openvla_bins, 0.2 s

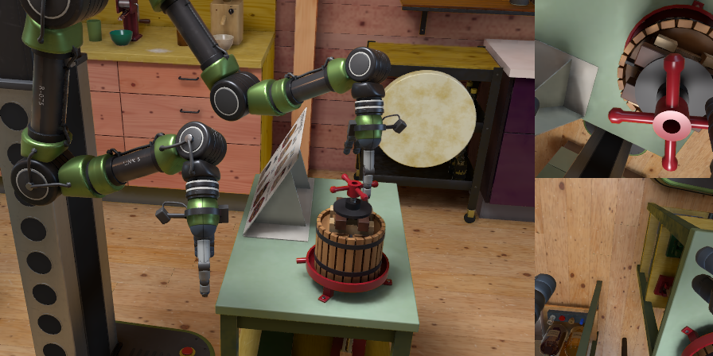R -119 171 1161, -2 90 44, -10 -44 89, 106, tips 0 -62 145, 12 61 146, -12 61 147. L 205 -19 1371, -6 75 66, 12 66 -74, 126, tips 0 74 146, 12 -74 147, -12 -74 147. Base. Camera 856, 2 -90 -44

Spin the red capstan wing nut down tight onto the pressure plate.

128 128 128 128 128 128 217 128 128 128 128 128 128 128 128 128 104 127 129 128 128 128 255 128 129 128 128 128 128 128 128 128 128 128 128
